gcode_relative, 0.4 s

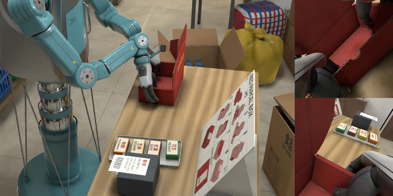R 454 -55 32, 39 11 -91, -2 -99 -13, 15, tips 16 33 123, 19 62 124, 5 63 125. L 393 110 17, -11 1 -99, -99 8 11, 0, tips 16 -41 122, 21 -54 124, 4 -55 123. Base. Camera 711 -1530 1020, -16 82 -55, 98 19 0

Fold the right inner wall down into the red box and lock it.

T1 G91 G1 X-0.3 Y0.3 Z0.1 A0.0 B0.0 C0.0 S0.0
T1 M100 (thumb) 0.7 4.0 -1.8
T1 M100 (index) -0.1 -6.5 -2.9
T1 M100 (middle) -0.7 -6.2 -2.0
